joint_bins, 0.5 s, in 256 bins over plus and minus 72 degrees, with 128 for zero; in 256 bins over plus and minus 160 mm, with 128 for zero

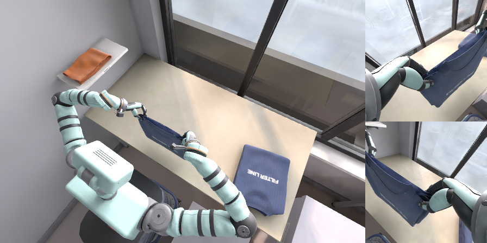R joints 95 85 -45 129 127 -83 98, 404 -129 351, -15 43 -89, 98 18 -8, 5, tips 13 32 104, 18 48 104, 3 49 104. L joints 97 81 -46 128 125 -84 102, 405 105 351, -15 -44 -89, -98 18 8, 2, tips 12 -31 104, 17 -46 105, 3 -45 104. Torso joints 204. Base. Camera 157 -315 1151, 37 27 -89, 53 -85 -3

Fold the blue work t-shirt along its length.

128 128 128 128 128 128 128 0 128 128 128 128 128 128 128 128 128 128 128 128 128 128 128 128 0 128 128 128 128 128 128 128 128 128 128 128 128 128
